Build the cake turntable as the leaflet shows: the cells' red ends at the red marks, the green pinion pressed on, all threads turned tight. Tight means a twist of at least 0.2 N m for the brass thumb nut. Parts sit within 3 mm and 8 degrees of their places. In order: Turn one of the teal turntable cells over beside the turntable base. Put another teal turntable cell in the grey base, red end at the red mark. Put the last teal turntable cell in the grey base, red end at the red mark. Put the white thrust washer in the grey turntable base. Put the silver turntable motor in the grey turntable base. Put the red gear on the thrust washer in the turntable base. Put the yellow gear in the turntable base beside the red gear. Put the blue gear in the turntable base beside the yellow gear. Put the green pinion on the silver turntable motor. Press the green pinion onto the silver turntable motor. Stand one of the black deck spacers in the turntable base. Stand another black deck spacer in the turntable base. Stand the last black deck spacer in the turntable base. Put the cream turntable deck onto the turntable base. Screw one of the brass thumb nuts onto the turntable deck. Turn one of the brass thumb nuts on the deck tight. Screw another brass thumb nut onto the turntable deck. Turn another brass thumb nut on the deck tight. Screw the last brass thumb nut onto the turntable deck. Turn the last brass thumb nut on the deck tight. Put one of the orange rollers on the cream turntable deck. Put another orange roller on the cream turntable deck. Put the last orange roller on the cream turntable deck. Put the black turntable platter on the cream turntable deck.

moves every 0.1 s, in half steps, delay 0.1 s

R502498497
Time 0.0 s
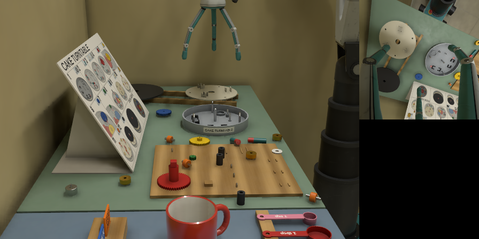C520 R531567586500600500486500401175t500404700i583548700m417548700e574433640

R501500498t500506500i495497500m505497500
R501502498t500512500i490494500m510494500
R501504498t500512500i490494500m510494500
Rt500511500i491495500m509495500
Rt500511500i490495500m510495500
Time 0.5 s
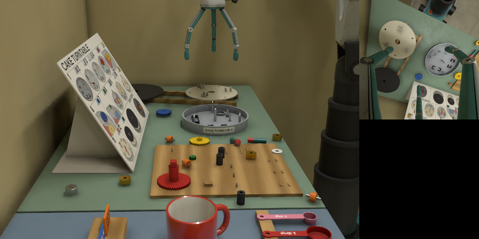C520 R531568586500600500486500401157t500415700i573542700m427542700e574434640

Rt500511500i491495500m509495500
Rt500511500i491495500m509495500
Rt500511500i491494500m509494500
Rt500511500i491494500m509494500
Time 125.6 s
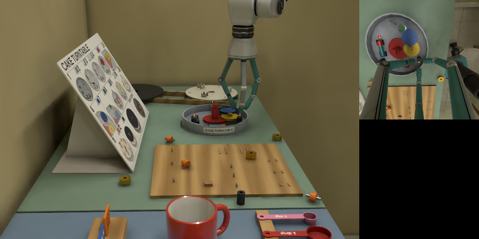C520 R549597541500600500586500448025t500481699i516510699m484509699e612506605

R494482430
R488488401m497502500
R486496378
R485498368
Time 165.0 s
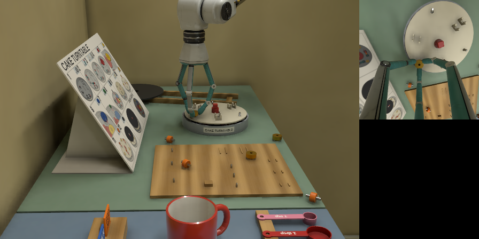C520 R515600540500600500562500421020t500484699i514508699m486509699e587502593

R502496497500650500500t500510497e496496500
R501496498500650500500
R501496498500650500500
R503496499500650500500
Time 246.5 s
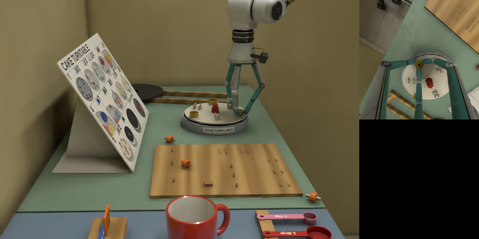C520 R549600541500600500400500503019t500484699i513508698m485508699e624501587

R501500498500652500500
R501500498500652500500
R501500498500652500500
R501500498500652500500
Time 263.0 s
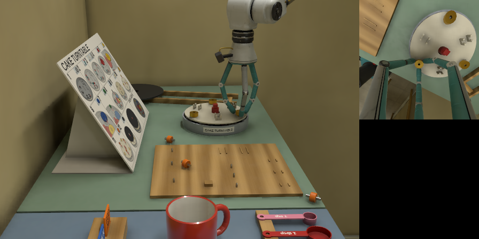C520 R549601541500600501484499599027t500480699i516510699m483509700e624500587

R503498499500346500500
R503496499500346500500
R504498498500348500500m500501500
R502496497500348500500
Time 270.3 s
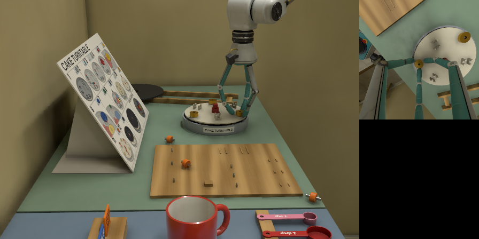C520 R549601541500600500442500582030t500478699i518511699m482511699e624500587

R504498498500346500500i502501500
R504498498500346500500
R503496499499348502500t500499501m499500501
R503496499499348502500
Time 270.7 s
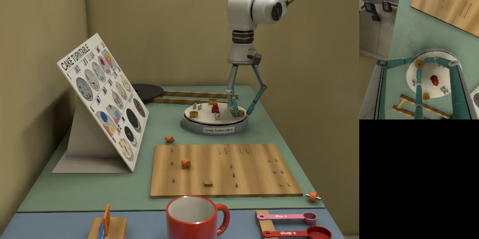C520 R549601541500600500400500505035t500476699i521512699m479512699e624500587

R503496499499348502500
R504498498502346501500
R503498499502346501500
R503498499502346501500
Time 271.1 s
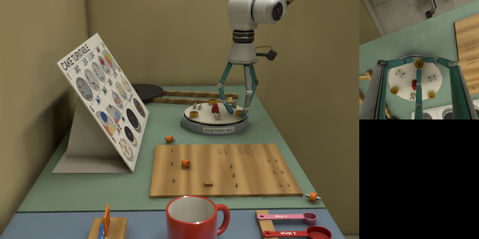C520 R549601541500600500433500426036t500476700i521512699m479512700e624499587

R501496498500348500500
R501496498500348500500
R501496498500348500500
R503498499500346500500
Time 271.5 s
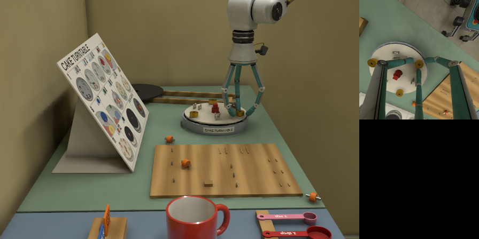C520 R549601541500600500516500401036t500476700i521512699m479512700e624499587

R503498499500346500500
R503498499499346502500
R502496497499348502500
R502496497499348502500
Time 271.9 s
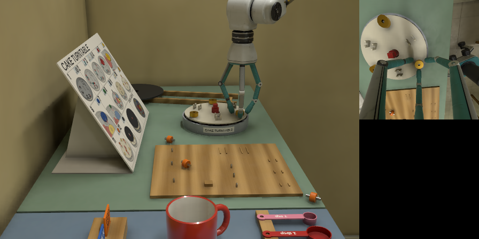C520 R549601542500600499587499451036t500476700i521512699m479512700e624500587

R504496498500348500500
R503498499502346501500
R503498499500372500500
R503498499500420500500
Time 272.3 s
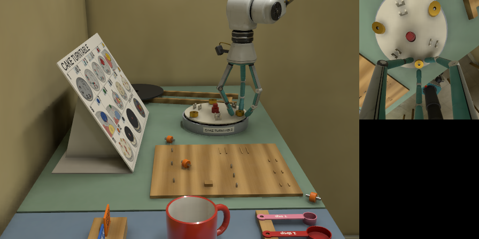C520 R549601542500600500593500537036t500476700i521512699m479512700e624500587

hold
hold
hold
hold
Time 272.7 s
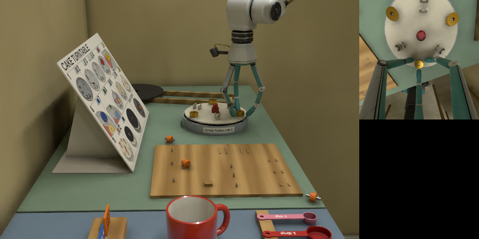C520 R549601542501600500581499558036t500476700i521512699m479512700e624500587

R504496498499504502500t500507500i496497501m506497500
R504496498499506502500t500511500i491494501m510495500
R504496498500510500500t500504499i496497499m505497499
R503498499500510500500t500509496i489493495m512494495
R503498499500510500500t500516493i481490491m519489491
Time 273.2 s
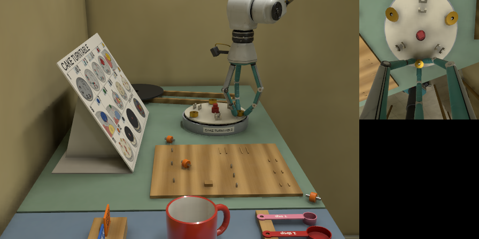C520 R549601541500600500583500556023t500482700i516509700m485508700e624499587

R503496499502518501500t500520493i478488491m522487491
R503496499502556501500t500518494m521487491
R504496498500598500500i479490492
R503496499500630500500m521486491
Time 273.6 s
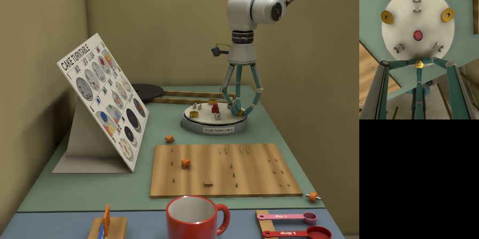C520 R549601541500600500589500545019t500484698i514506698m487508699e624500587

R503496499500644500500
R503496499500648500500t500515495i480492493m518487492
R504496498500648500500t500517494i478491491m521485490
R504496498500648500500
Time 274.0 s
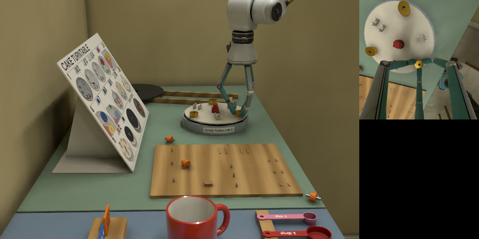C520 R549601541500600500595500468019t500484698i514507698m487509699e624499587

R504496498501648498500
R503494499501648498500
R503494499500648500500
R504494498500648500500
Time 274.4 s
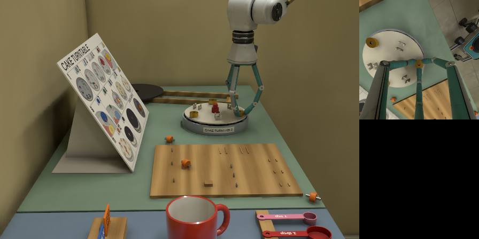C520 R549601541500600500537500407019t500484698i514507698m486508699e624499587

R504494498500646500500
R504496498500638500500
R503496499500626500500
R504494498500616500500i478492491m520484490
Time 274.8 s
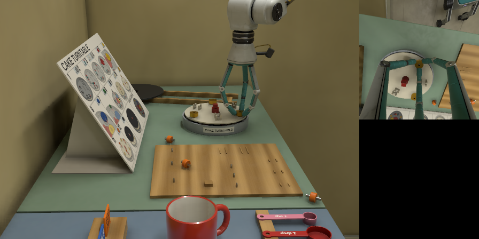C520 R549601541500600500455500411019t500484698i514507698m487508699e624499587

R502494497500608500500
R502494497500602500500
R502494497500598500500
R502494497500594500500
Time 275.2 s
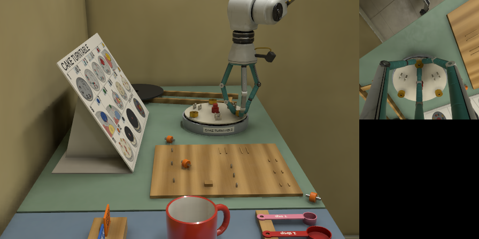C520 R549601541500600500410500457019t500484698i514507698m487509699e624499587

R502496497500592500500t500516495i476494492m520482490
R502494497500588500500
R502494497500588500500i475497492m518479490
R501496498500586500500
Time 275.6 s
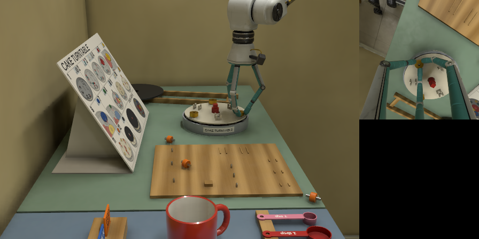C520 R549601541500600500400500509019t500485698i515505698m488511699e624500587

R501496498500586500500i474499491m517477490
R501496498500584500500i474501491m516476490
R501496498500584500500m515474490
R501496498500584500500i478496492m514473490
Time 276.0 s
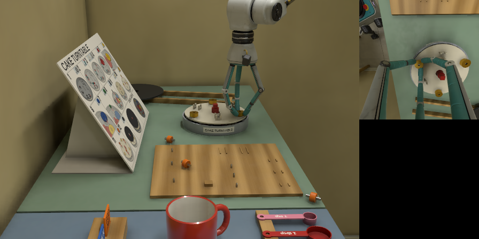C520 R549601541500600500417500556019t500484698i512508698m489512698e624500587

R501496498500580500500i480493492
R502496497500556500500
R506496499500530500500t500518494i482495494m513471489
Ri484498494
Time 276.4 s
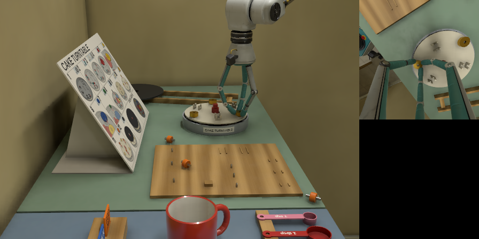C520 R548601541500600500449500586017t500483699i510507697m489512699e624501587

hold
hold
R511496497501496498500t500514495i488499496m514483492
R511496497501492498500t500505499i496500499m503492498
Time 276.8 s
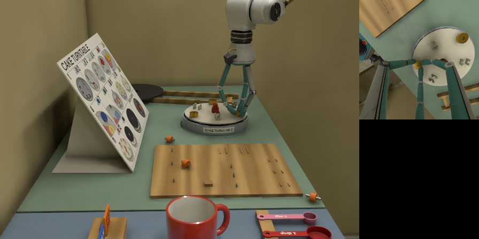C520 R548601541500600500453500588017t500483699i510506698m489512699e624500587

R513496498501490498500t500499500i501500500m499500500
R512494500500492500500t500498500m498499500
R512486500t500497500i500500499m497499500
R510476499t500497500i500501499m497499500
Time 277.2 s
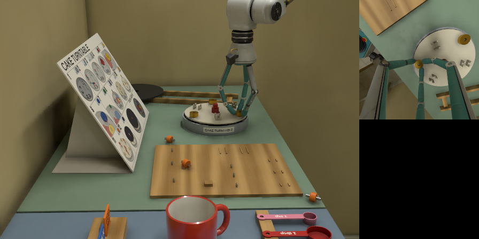C520 R549601541500600500449500586023t500481699i514508699m489515699e624500587

R508468498t500495500i503503499m493501500
R506466499i505504500m493500500
R503474499t500497501i506503502m494499501
R503486499
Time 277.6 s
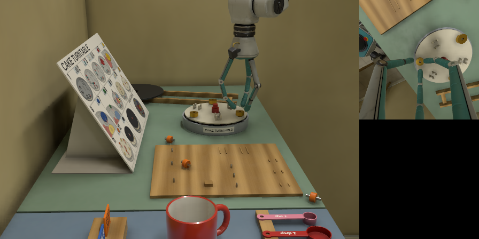C520 R550596541500600500448500586033t500476699i519511698m481514699e625496587

Ri502501501m498499501
Rm499499500
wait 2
R501500498502474501500
R498502499502450501500
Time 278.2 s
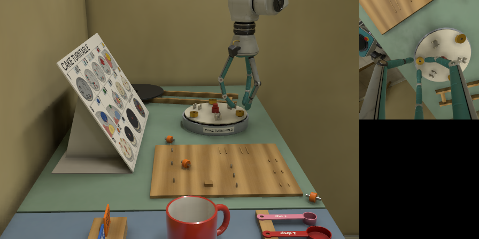C520 R550595541500600500448500586037t500475700i521513699m479512700e625495587

R498504499500432500500
R500504500500428500500
R501506498500426500500
R501508498500428500500
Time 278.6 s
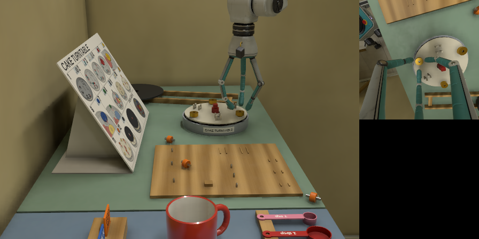C520 R549596542500600500423500564037t500475700i521513699m479512700e625497587

R501516498500448500500
R503524499
R503520499
R503510499
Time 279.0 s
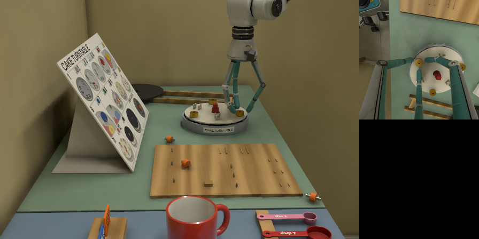C520 R549599541500600500407500536037t500475700i521513699m479512700e624499587

hold
hold
hold
Rt500506500i495497500m505497500
R502498497500502500500t500511500i490494500m510494500
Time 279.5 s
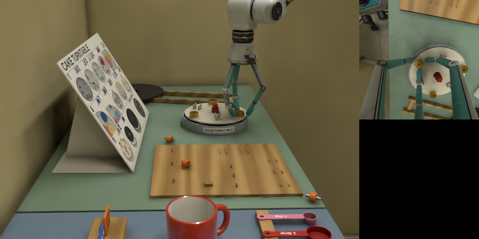C520 R549601542500600500406500535036t500476700i521513699m479512700e624499587

R502498497500504500500t500504499i495497499m505497499
Rt500509497i488493496m512493496
R504498498500504500500t500513495i484490493m516491493
R504496498500504500500m516491494
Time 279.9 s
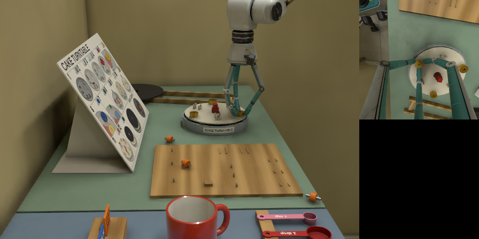C520 R549601541500600500407500537021t500483699i515509699m486508699e624500587

hold
R503496499500504500500m515490494
R503496499500504500500
R503496499500504500500
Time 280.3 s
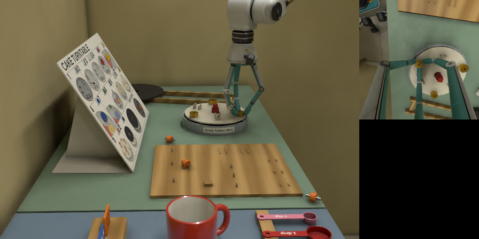C520 R549601541500600500408500539020t500484698i514508699m486509699e624500587

R504496498502504501500
R504496498502504501500t500512496i483491494m516489494
R504496498500504500500t500513496m516489493
R503496499500508500500i482491493
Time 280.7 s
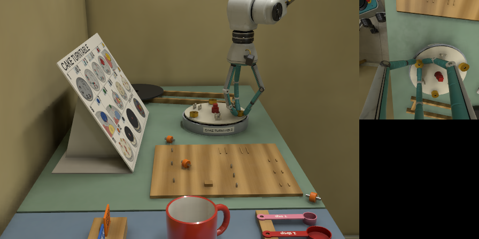C520 R549601541500600501409500541020t500484698i514508699m486509699e624500587

R503496499500522500500m516488493
R502496497500536500500
R502496497500548500500t500511496i485491494m513489494
R502496497500554500500t500512496i483491493m513487493
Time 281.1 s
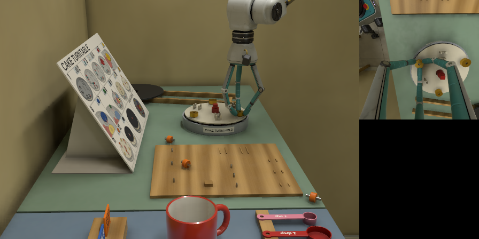C520 R549601541500600500415500553019t500484698i515508699m488510699e624500587

R502496497500556500500t500514495i480491492m515484492
R502496497499554502500t500516494i477492491m516481491
R502496497499554502500t500517494i475493491m516479491
R501496498502554501500i474494491m515477491
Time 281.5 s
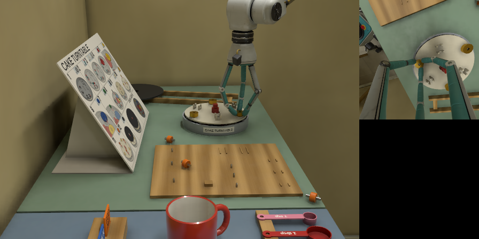C520 R549601541500600500436500577019t500484698i516505698m490513698e624500587

R499496497500556500500i473496491m512475492
R501498498500556500500i474498491m512472491
R504498500500556500500i477501492m512471490
R507498500500552500500i479503493m512469489
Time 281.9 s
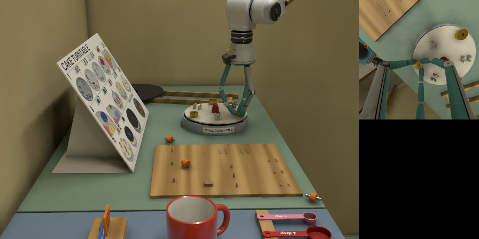C520 R548601541500600500463500593017t500484698i512502697m490514699e624500587

R506498499501538498500
Rt500518494i479506494
Rt501517494i479507494m510468490
hold
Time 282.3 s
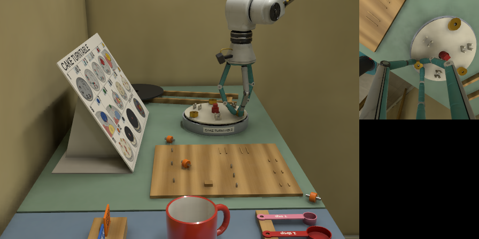C520 R548601541500600500483500598017t500484698i511502697m492516698e624501587

Ri478508494
hold
R510498499500498500500t500509497i491501497m508487496
R512498500500494500500t500499500i500499500m501500500
R512496500500492500500i501500500m499500500
R512498500500492500500t500498500i500501500m497499500
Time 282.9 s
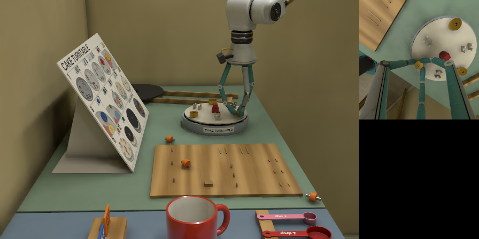C520 R548601541500600500481500598020t500483698i514501698m493517698e624500587

R510492499500494500500t500498500i499502499m496500500
R509482501t500497500i499502499m497500500
R506472501t500495501i504507500m492500501
R504464500t500495501i504510501m491497501
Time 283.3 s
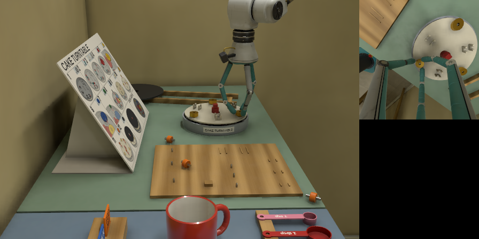C520 R549600541500600500478500598026t500480698i518504698m489517698e624499587

R503468499m492497501
Ri502503501m496497500
Rt500499500m498498500
R503496499
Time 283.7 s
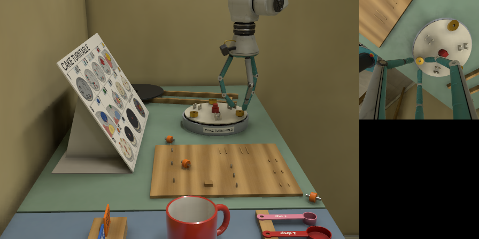C520 R550595541500600500478500597036t500476699i522513699m480513699e625495587

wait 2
R489490491t500494500i505503500m494503500
R473484483500496500500t500492500i507504500m492504500
R442484464500482500500e463606477
R416488450502464501500e438640452
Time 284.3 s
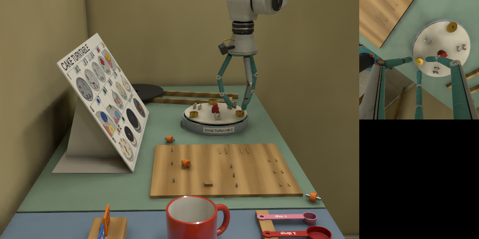C520 R548594540500600500477500597047t500470699i526515699m474515699e624499587

R397496439502446501500e418648428
R387496432502434501500
R387496432502428501500
R387494432502426501500
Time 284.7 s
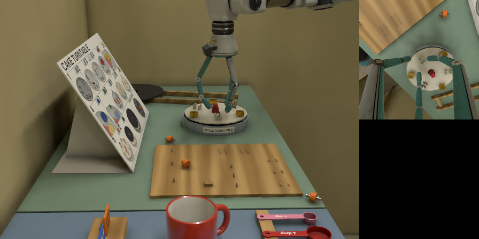C520 R532594532500600500453501588053t500467699i529516699m471516699e612522577

R387496432502428501500
R388500433501434503500
R397520439502452504500
R414540449502472504500
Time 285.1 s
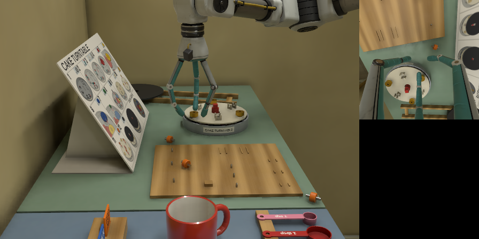C520 R512594521501600499421501561053t500467699i529516699m471516699e595532557

R443554467
R470554484
R490538496
hold
